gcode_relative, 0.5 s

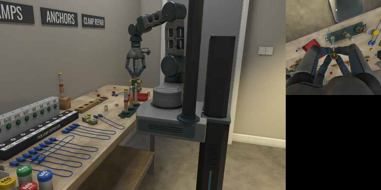R 327 -301 218, 0 0 -100, 90 43 0, 18, tips 0 -17 157, 20 0 157, 0 20 157, -18 0 157. Base. Camera -147 1024 452, 29 -92 -26, -95 -31 1

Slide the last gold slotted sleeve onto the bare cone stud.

G91 G1 X-3.1 Y-3.0 Z-14.6 A0.0 B0.0 C0.0 S3.7
